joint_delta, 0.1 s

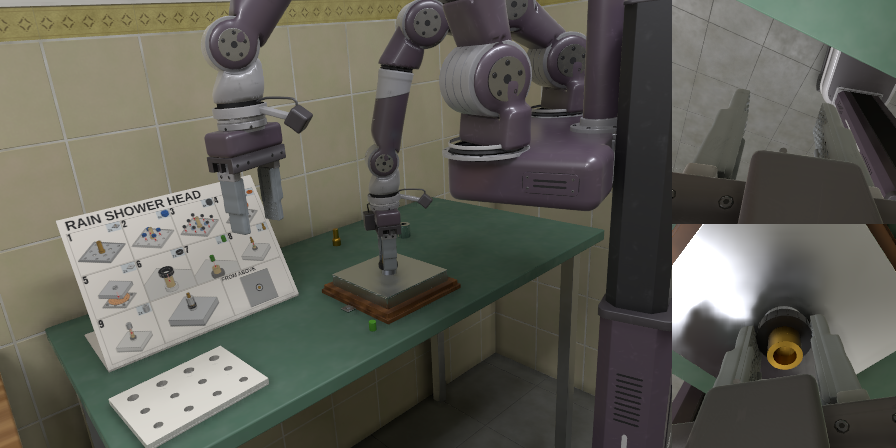R joints -42 46 38 83 0 13 -1, 338 64 73, 1 1 -100, 68 -73 0, 41. L joints 57 11 29 99 1 42 -58, 261 492 311, 0 -1 -100, -1 -100 1, 52. Torso joints 854. Base. Camera -255 953 510, 60 -74 -31, -79 -61 -10

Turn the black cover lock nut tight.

R502504498499515500777494 L500500500500500501500500 B500500500
